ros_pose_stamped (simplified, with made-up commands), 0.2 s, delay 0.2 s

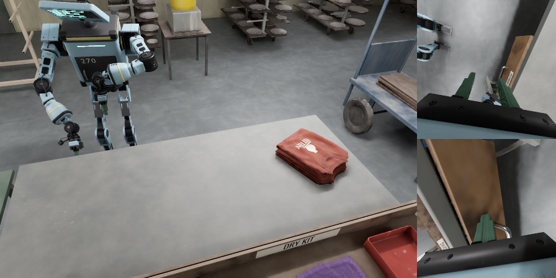R 660 -105 729, 69 13 -71, -70 -12 -71, 0. L 455 76 948, 14 2 -99, 98 16 15, 50. Base. Camera 1969 495 2004, -74 11 -66, 13 99 3
right_pose: {position: {x: 0.6598, y: -0.1054, z: 0.7294}, orientation: {x: -0.709, y: 0.593, z: -0.242, w: 0.296}}
right_gripper: {position: 0.0000}
left_pose: {position: {x: 0.4552, y: 0.0759, z: 0.9482}, orientation: {x: 0.645, y: 0.760, z: 0.056, w: 0.047}}
left_gripper: {position: 0.0497}
base: {forward: 0.0000, left: 0.0000, turn_left: 0.000}

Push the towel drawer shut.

right_pose: {position: {x: 0.6758, y: -0.1053, z: 0.7264}, orientation: {x: -0.708, y: 0.594, z: -0.244, w: 0.295}}
left_pose: {position: {x: 0.4565, y: 0.0757, z: 0.9473}, orientation: {x: 0.646, y: 0.760, z: 0.055, w: 0.046}}
